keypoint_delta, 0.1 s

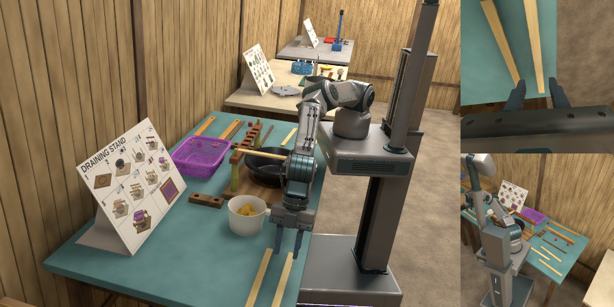R 176 673 827, -11 94 -31, 94 -1 -35, 38. Base. Camera 771, 2 43 90, 100 -4 0

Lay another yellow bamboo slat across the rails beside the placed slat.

R501501492498499497499500499 B500500500
